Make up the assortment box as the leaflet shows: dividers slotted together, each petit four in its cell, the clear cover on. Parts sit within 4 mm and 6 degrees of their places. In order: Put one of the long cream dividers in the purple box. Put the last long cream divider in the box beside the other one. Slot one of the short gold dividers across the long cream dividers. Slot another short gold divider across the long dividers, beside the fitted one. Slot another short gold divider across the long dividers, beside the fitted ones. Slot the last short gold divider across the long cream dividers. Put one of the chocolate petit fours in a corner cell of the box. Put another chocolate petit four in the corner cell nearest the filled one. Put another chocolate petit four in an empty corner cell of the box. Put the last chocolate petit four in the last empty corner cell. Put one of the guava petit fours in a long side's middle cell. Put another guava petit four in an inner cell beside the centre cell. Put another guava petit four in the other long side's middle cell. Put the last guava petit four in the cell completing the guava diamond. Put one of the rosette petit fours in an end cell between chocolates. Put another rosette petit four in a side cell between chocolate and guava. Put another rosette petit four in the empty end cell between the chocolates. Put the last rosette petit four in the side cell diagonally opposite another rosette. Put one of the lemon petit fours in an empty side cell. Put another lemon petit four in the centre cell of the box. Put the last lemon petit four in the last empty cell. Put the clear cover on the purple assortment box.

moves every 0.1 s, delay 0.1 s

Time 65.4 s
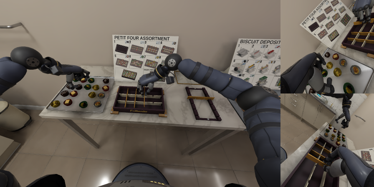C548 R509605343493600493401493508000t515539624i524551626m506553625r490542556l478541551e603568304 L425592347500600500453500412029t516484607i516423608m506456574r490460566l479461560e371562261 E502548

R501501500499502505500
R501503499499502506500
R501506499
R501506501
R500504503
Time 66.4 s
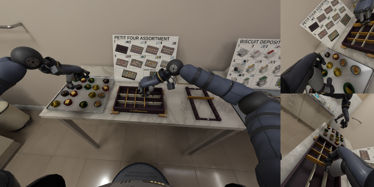C548 R510609343487599499401487509000t514539624i524551626m506553625r489543556l478542551e606572302 L425592347500600500453500412029t516484607i516423608m506456574r490460566l479461560e371562261 E502548

R500509499
R500509499
R500509500
R500508500
R500507500
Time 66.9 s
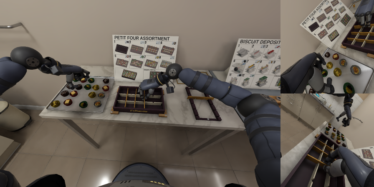C548 R510614343487599499401487509000t514539624i524551626m506553625r489543556l478542551e606574301 L425592347500600500453500412029t516484607i516423608m506456574r490460566l479461560e371562261 E502548

R500506500
R500504500
hold
R500501500501500500500
hold
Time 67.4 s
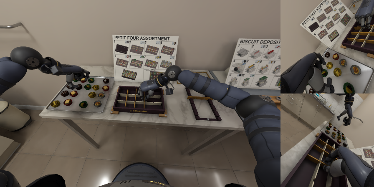C548 R509616343487599499401487509000t514539624i524551626m506553625r489543556l478542551e606575301 L425592347500600500453500412029t516484607i516423608m506456574r490460566l479461560e371562261 E502548

hold
Rt502512496i498493497m500495498
Rt501504499i499498499m500498499
Rt500499500i500501500m500501500
Rt500498500i500502500m500502500
Rt500497500i500503500m500503500
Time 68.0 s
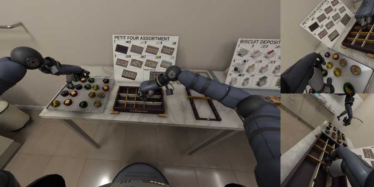C548 R509616343487599500401487509001t514538624i524553626m506554625r489543556l478542551e606575301 L425592347500600500453500412029t516484607i516423608m506456574r490460566l479461560e371562261 E502548

Rt500496500i500504500m500504500
Rt500495500i500508500m500505500r500498504l500499502
Rt501497500m500504500r500499504l501498505
Rm500503500r500498507l500499504
hold
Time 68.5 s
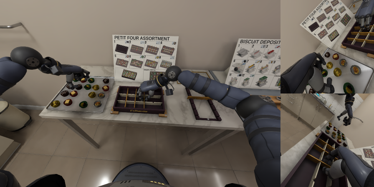C548 R509616343487599500401487509013t515532624i523561626m506560625r490541560l478540555e606575301 L425592347500600500453500412029t516484607i516423608m506456574r490460566l479461560e371562261 E502548

R500498500r500501503l500500502
R500492500r500500502
R502483500r500500502l501500502
R508474500500504500500e508483499
R515469499500508500500r500500501l500500502
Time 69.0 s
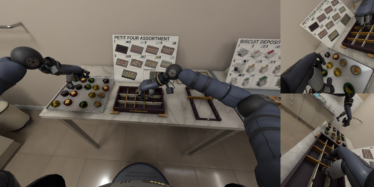C548 R510611343487599500401487510014t515532624i524562626m506561625r490541565l478540558e607571301 L425592347500600500453500412029t516484607i516423608m506456574r490460566l479461560e371562261 E502548

R526478500500513499500
R535492500499517498500l500499501
R539500501499520498500
R539500501499520499500
R538500501499520499500l501500500
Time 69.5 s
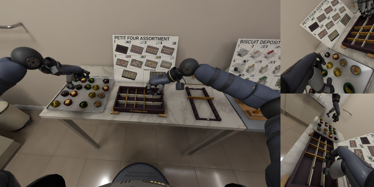C548 R526604344490599503408489537014t515532624i524562626m506561625r490540566l478539559e621566290 L425592347500600500453500412029t516484607i516423608m506456574r490460566l479461560e371562261 E502548

R538500501499520498500
R539500501499520498500e520492475
R539500501499519498500e519491475
R539500501499519498500e516493476
R538500501499520498500e515495476
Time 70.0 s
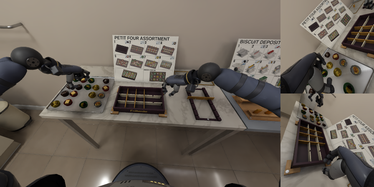C548 R547604345493600504427492568014t515532624i524562626m506561625r490540566l479539559e632562277 L425592347500600500453500412029t516484607i516423608m506456574r490460566l479461560e371562261 E502548

R538500501499520498500e513495477
R539500501499520499500e512495477
R539500501499520499500
R539500501498520499500
R539500502498519499500
